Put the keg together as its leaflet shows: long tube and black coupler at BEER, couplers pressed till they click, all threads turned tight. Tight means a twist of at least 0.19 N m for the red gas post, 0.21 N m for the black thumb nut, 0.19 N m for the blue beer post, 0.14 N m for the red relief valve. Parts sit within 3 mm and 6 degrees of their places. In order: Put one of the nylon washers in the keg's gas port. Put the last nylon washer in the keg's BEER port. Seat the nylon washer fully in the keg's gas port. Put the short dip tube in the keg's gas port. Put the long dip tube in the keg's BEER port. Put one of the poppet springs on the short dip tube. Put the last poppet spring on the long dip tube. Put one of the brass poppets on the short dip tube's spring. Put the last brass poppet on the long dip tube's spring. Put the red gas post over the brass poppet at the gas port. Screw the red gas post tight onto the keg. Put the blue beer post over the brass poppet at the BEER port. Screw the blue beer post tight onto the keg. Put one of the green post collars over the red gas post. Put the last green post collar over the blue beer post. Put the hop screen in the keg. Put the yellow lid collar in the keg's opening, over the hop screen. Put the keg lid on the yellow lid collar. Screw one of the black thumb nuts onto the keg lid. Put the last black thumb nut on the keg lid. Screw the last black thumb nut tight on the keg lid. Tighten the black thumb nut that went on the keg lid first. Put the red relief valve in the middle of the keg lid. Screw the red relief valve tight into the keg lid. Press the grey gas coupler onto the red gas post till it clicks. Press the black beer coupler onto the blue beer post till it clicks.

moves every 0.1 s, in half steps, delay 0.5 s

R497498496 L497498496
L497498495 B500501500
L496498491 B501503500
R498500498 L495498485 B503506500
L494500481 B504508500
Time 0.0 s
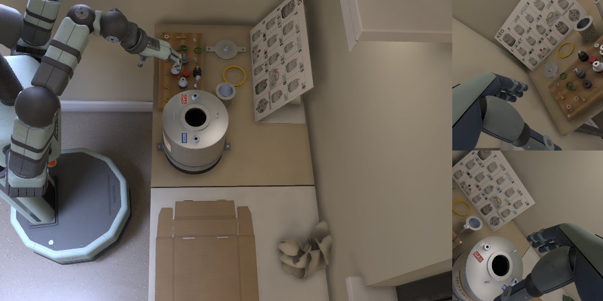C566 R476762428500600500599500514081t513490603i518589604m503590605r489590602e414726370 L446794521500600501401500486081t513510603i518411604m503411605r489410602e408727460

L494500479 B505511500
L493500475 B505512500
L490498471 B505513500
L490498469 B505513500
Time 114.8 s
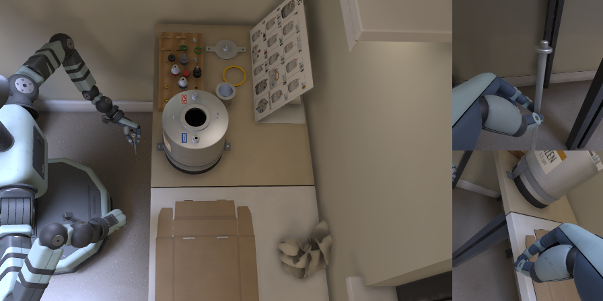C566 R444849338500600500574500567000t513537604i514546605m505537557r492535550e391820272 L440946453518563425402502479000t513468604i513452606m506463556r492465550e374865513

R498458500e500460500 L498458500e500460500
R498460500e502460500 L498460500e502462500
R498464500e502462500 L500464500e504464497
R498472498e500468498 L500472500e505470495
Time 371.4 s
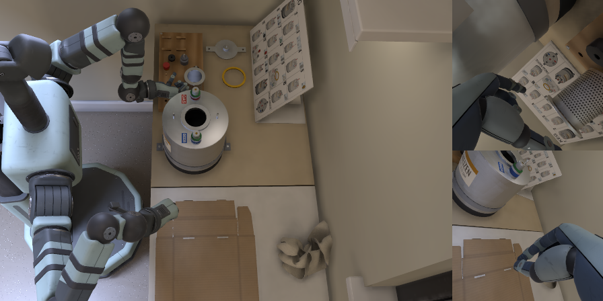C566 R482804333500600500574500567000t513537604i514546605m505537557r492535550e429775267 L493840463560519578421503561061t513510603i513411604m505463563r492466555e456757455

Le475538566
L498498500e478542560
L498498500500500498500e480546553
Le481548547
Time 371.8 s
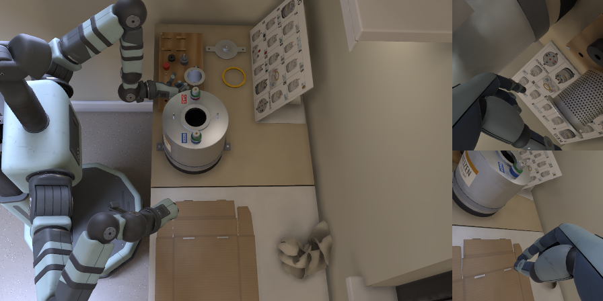C566 R482804333500600500574500567000t513537604i514546605m505537557r492535550e429775267 L493840463560519578420503560061t513510603i513411604m505463563r492466555e451761473

L500498498e480552543
Le479554539
L500498502495502503500e475542538
L504494511475502519500e444504546
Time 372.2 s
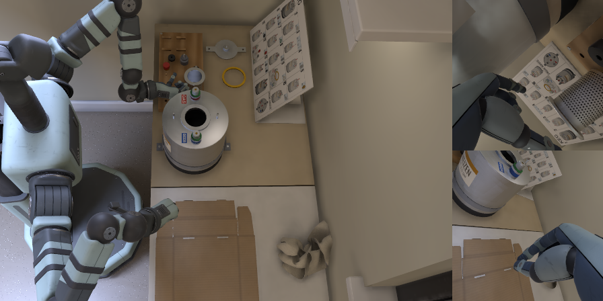C566 R482804333500600500574500567000t513537604i514546605m505537557r492535550e429775267 L493840463560519578420503561061t513510603i513411604m505463563r492466555e446769487

L508490519457502538500e408482560
L508486521446502544500e402480557
L508488519444502546500e412486541
L512490518444502546500e428496529
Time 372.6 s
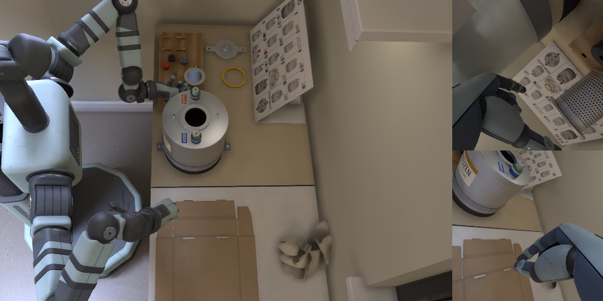C566 R482804333500600500574500567000t513537604i514546605m505537557r492535550e429775267 L493839463560519578420503560061t513510603i513411604m505464563r492466555e442778494

L512492518444502546500e449502519
L512494520445502548500
L512494520445504548500
L513496522444502546500
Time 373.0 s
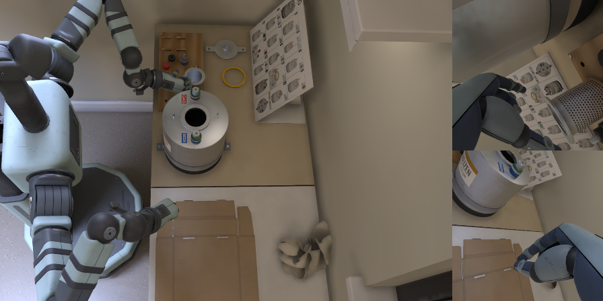C566 R482804333500600500574500567000t513537604i514546605m505537557r492535550e429775267 L495839467550558564420502560061t513510603i513411604m505464563r492466555e421777507

L513500524447502542500
L513512522467502527500
L510520516486502511500
L502514508
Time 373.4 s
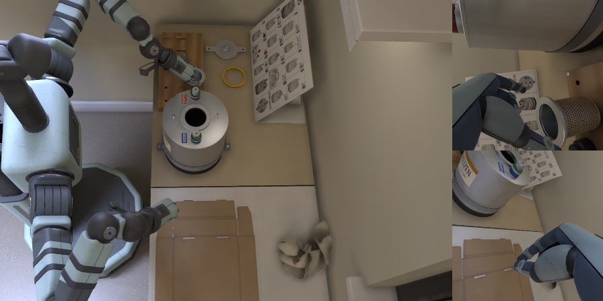C566 R482804333500600500574500567000t513537604i514546605m505537557r492535550e429775267 L497838470528589536420501560061t513510603i513411604m505464563r492466555e414777510

hold
hold
hold
hold
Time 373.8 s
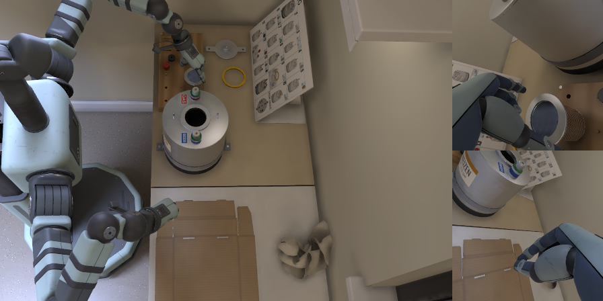C566 R483804333500600500574501567000t513537604i514546605m505537557r492535550e429775267 L500840474501600501421500561061t513510603i513411604m505464563r492466555e417777509

hold
hold
L499498496
hold
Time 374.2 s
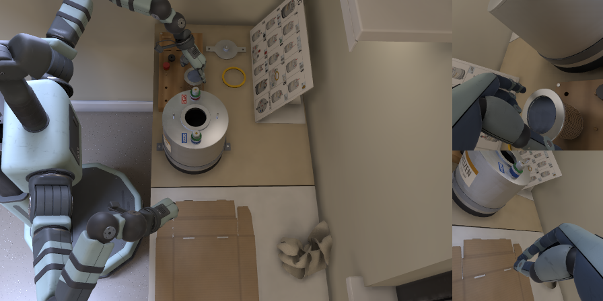C566 R482804333500600500574500567000t513537604i514546605m505537557r492535550e429775267 L500842475500600500421500561061t513510603i513411604m505464563r492466555e418777509

hold
hold
hold
hold
hold
